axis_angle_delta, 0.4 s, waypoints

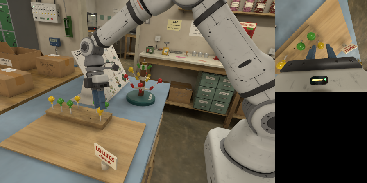R 595 -9 101, -25 23 -94, -79 51 33, 37. Base. Camera 322 466 421, 23 -88 -42, -95 -29 8

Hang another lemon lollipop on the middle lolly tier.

position: -0.5 0.5 -1.7; rotation: -0.15 -0.98 -0.11 0.1
base: 0.0 0.0 0.0
